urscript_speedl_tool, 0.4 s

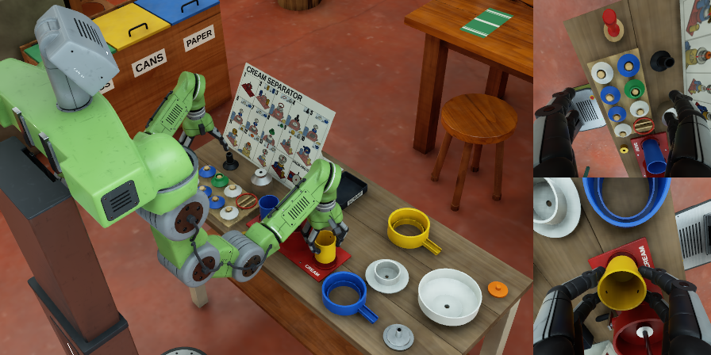R 68 1346 1183, 0 100 0, -93 0 -37, 43, tips 19 -30 146, 18 30 146, -18 30 146, -18 -30 146. L -297 1286 1535, 0 100 0, 91 0 42, 126, tips 18 74 147, 18 -74 147, -18 -74 147, -18 74 147. Base. Camera 2174, -5 68 74, 100 7 0

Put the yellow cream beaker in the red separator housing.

speedl(in_tool([0.000, 0.002, 0.034, 0.00, 0.00, 0.00]), a=5) # right
rq_move(197) # right
set_thumb([0.000, 0.000, 0.000]) # right
set_index([0.000, 0.000, 0.000]) # right
set_middle([0.000, 0.000, 0.000]) # right
set_ring([0.000, 0.000, 0.000]) # right
speedl(in_tool([0.000, 0.000, 0.000, 0.00, 0.00, 0.00]), a=5) # left
rq_move(0) # left
set_thumb([0.000, 0.000, 0.000]) # left
set_index([0.000, 0.000, 0.000]) # left
set_middle([0.000, 0.000, 0.000]) # left
set_ring([0.000, 0.000, 0.000]) # left
set_base([0.000, 0.000, 0.000])
